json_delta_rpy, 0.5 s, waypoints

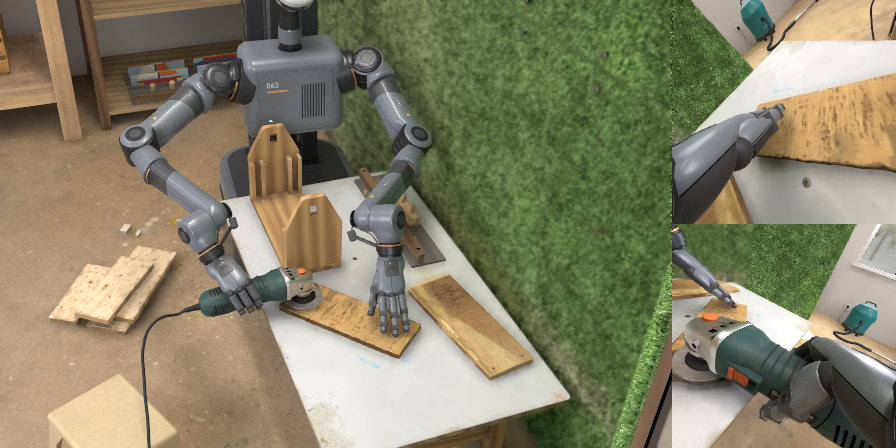R 685 -237 352, 3 32 -95, 95 28 12, 37, tips 24 13 126, 26 73 125, 6 60 124, -14 57 119. L 737 86 318, -13 1 -99, -98 12 13, 28, tips 58 -103 74, 33 -143 96, 6 -153 101, -22 -145 97. Base. Camera 2218 -427 1711, -78 20 -59, 24 97 1

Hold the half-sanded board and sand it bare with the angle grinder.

{"right": {"position": {"x": -6.4, "y": 6.2, "z": 0.4}, "rotation": {"roll": -0.4, "pitch": 0.3, "yaw": 0.3}, "grip": 0.24, "thumb": {"thumb_x": -0.3, "thumb_y": 24.0, "thumb_z": -2.0}, "index": {"index_x": 0.0, "index_y": -17.9, "index_z": -3.8}, "middle": {"middle_x": 0.0, "middle_y": -9.8, "middle_z": -4.4}, "ring": {"ring_x": 0.0, "ring_y": -3.2, "ring_z": -1.1}}, "left": {"position": {"x": -7.4, "y": 3.1, "z": -15.6}, "rotation": {"roll": 0.4, "pitch": 5.0, "yaw": 0.3}, "grip": 0.14, "thumb": {"thumb_x": 0.1, "thumb_y": -0.8, "thumb_z": 0.4}, "index": {"index_x": -0.1, "index_y": 0.4, "index_z": 0.0}, "middle": {"middle_x": 0.0, "middle_y": 21.0, "middle_z": 19.0}, "ring": {"ring_x": 0.1, "ring_y": 0.0, "ring_z": 0.1}}}
